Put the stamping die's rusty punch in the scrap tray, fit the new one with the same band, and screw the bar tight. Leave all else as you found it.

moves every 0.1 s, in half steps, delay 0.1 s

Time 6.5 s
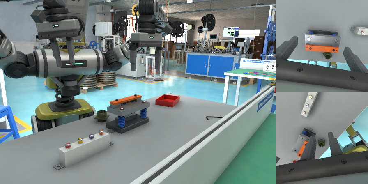C513 R446518412513599510401512508030e368470415 L511525444500600500426500433110e528482513

R555516516539608493500e511502497 L605548515500474500500
R555514516543606498500 L606546521499474497500
R554516518550604502500 L604546524499474497500
R554516518554602504500e515508490 L603544531500474500500e517526526
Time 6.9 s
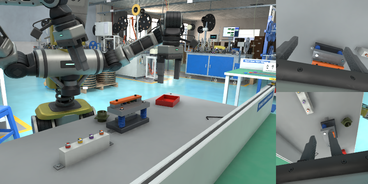C513 R458521416530593520438503578030e371470416 L533535446500600500440500420110e533489518

R554514518557600506500e515508490 L600544538500474500500e514524527
R554514518563598507500e518502497 L597542544501474498500e513526529
R555514516566594511500e519504495 L595544547501474498500e513528526
R554514515568588515500e521512489 L592544552500474500500
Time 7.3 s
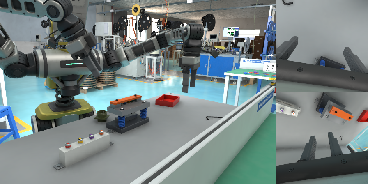C513 R470524420545584531506463593030e374471415 L555545454500600500456500410110e537495524

R549514515568580515500e521510492 L590542556498474499460
R538510511554560511500 L588540564501474498460e512538528
R524506507535540507500 L583538568501474498460
R512502503519520504500 L578538569500476500460
